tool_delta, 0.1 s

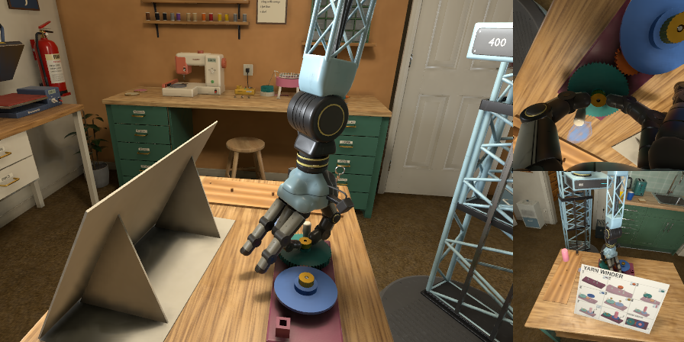R 108 416 562, 0 100 0, -86 -1 -51, 23, tips 0 -24 159, 30 124 157, 0 22 161, -30 123 159. Camera 463, 1 40 91, 100 -2 0

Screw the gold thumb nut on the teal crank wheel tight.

R500500500500500507484t500504496i500494505m500490494r500495504
